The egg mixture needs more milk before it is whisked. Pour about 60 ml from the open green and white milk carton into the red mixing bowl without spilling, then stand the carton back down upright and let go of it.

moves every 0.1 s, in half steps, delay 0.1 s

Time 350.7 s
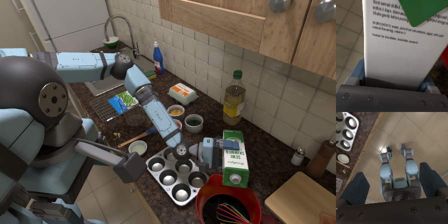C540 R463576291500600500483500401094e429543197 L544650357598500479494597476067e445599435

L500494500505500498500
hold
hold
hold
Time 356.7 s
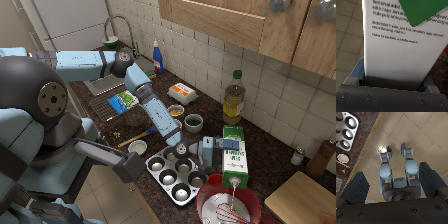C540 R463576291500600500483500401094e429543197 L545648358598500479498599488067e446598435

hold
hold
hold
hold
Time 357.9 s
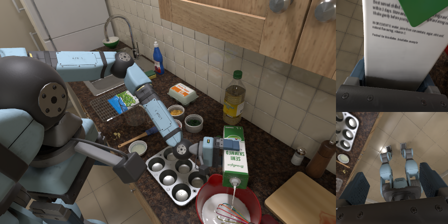C540 R463576291500600500483500401094e429543197 L545648358598500479498599488067e446598435

hold
hold
hold
hold
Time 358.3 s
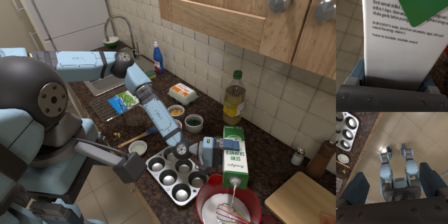C540 R463576291500600500483500401094e429543197 L545648358598500479498599488067e446598435

hold
hold
hold
hold
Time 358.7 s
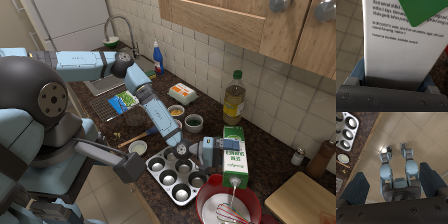C540 R463576291500600500483500401094e429543197 L545648358598500479498599488067e446598435

hold
hold
hold
hold
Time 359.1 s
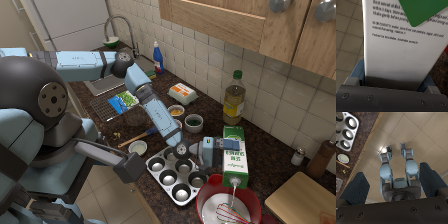C540 R463576291500600500483500401094e429543197 L545648358598500479498599488067e446598435

hold
hold
hold
hold
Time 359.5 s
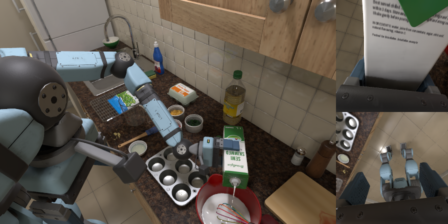C540 R463576291500600500483500401094e429543197 L545648358598500479498599488067e446598435

hold
hold
hold
hold
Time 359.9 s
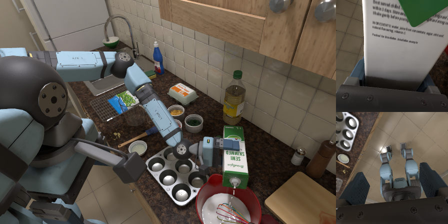C540 R463576291500600500483500401094e429543197 L545648358598500479498599488067e446598435

hold
hold
hold
hold
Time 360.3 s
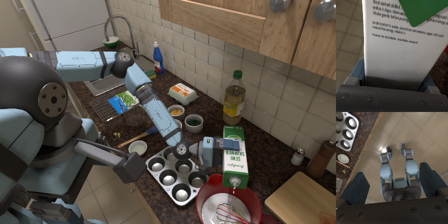C540 R463576291500600500483500401094e429543197 L545648358598500479498599488067e446598435

hold
hold
hold
hold
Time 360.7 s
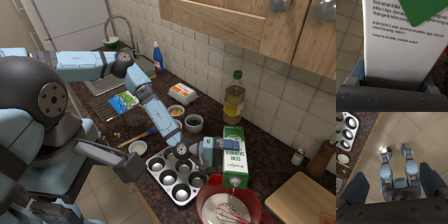C540 R463576291500600500483500401094e429543197 L545648358598500479498599488067e446598435

hold
hold
hold
hold
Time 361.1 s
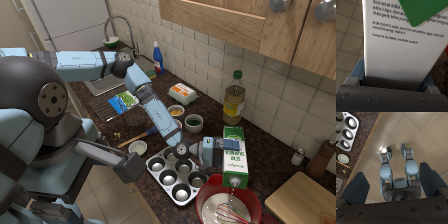C540 R463576291500600500483500401094e429543197 L545648358598500479498599488067e446598435

hold
hold
L498498499491500501500
L499502497482500504500
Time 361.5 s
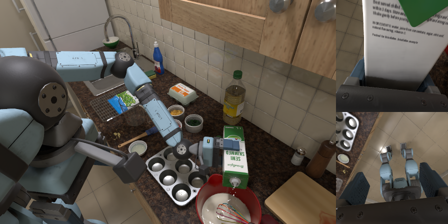C540 R463576291500600500483500401094e429543197 L545648357598500479497599485067e446598435

L498502495472500507500
L496500492466500507500e496510499
L498496495464500506500
L498496495466500507500
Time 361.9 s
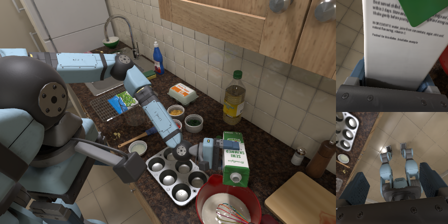C540 R463576291500600500483500401094e429542197 L544649356598500479492592461067e445601435

L499496497466500507500
L498494499464498506500
L496492505466496505500
L497490509467494503500
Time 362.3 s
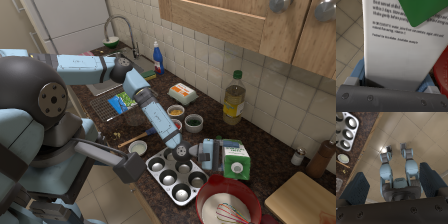C540 R463576291500600500483500401094e430543197 L544649356598500481488577438067e443604436

L494488521471484498500
L491490531475476493500
L489490534478472490500
L489490536481470489500e496516494
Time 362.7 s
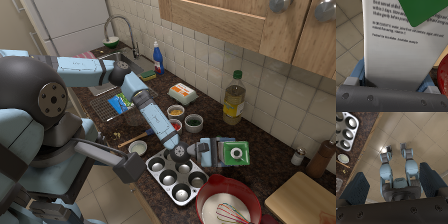C540 R463576291500600500483500401094e429543197 L543647362600494497501562422067e440609436

L488490538483468489500
L490490539482468491500
L488490538482470491500
L488490538481470489500
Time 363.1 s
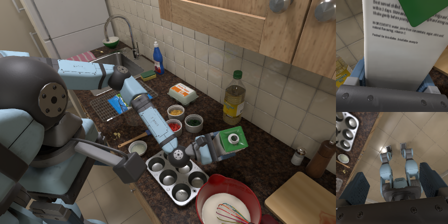C540 R463576291500600500483500401094e429543197 L540646371597489522524549416067e439613435

L487492540481468489500
L486496539482468491500
L483500541482470491500
L480504542480470491500
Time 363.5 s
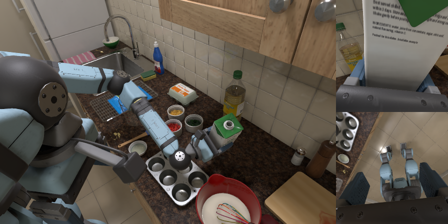C540 R463576291500600500483500401094e429543197 L537646380588488545547534419067e438617433

L480506544480470491500
L478506543481470489500
L478506543483468489500
L478506543482468491500
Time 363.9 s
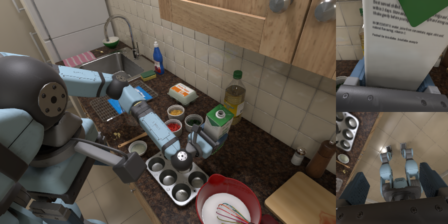C540 R463576291500600500483500401094e429543197 L533648390574490566567518428067e436622431

L478508543480470491500
L478510543480470491500e495510496
L483522541484474492500e496510492
L491534537488480493500
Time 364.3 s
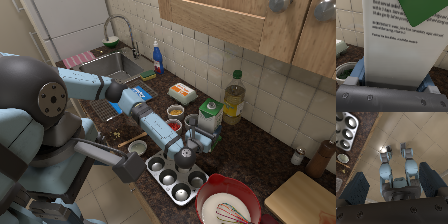C540 R463576291500600500483500401094e429543197 L529652399557497582582504443067e434624430

L499544527493488495500
L503544516496494499500
L503536510
L502524505
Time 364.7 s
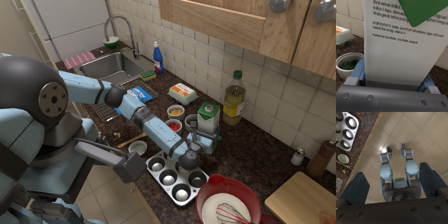C540 R463576291500600500483500401094e430543197 L529662404552500585585500448067e433628426

L499510502
hold
hold
hold
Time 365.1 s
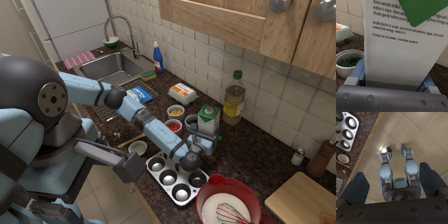C540 R463576291500600500483500401094e430543197 L529663404552500585585500448067e433629426

hold
hold
hold
hold
